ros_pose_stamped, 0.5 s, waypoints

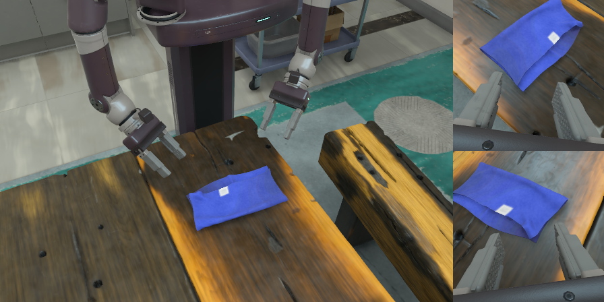R 374 -298 111, 60 45 -66, 60 -80 0, 60. L 384 -8 114, 41 -63 -66, -84 -54 -1, 60. Camera 1054 -474 865, -63 30 -72, 43 90 0
right_pose: {position: {x: 0.3745, y: -0.2985, z: 0.1111}, orientation: {x: -0.865, y: -0.286, z: -0.392, w: 0.131}}
right_gripper: {position: 0.0596}
left_pose: {position: {x: 0.3841, y: -0.0076, z: 0.1144}, orientation: {x: 0.798, y: -0.437, z: 0.366, w: 0.195}}
left_gripper: {position: 0.0596}

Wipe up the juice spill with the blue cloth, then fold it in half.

finished: true
